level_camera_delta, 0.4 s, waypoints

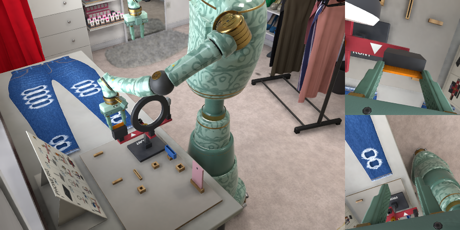R -198 684 1559, 0 100 0, 89 0 46, 41. L -272 911 1112, 7 99 -11, -82 0 -58, 58. Base. Camera 1144, -1 61 79, 100 2 0

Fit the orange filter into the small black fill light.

R500500500 L501501500500500500516 B500500500
